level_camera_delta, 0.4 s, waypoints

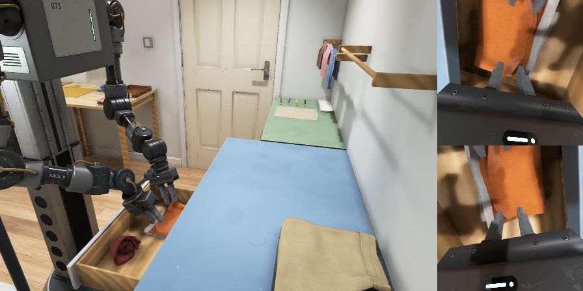R -221 663 794, 45 88 13, 87 -39 -31, 29. L -185 658 902, 29 90 -32, -87 39 31, 28. Base. Camera 1410, 0 42 91, 100 0 0

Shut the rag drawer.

R489495503503498506503 L489495503503498506503 B500500500
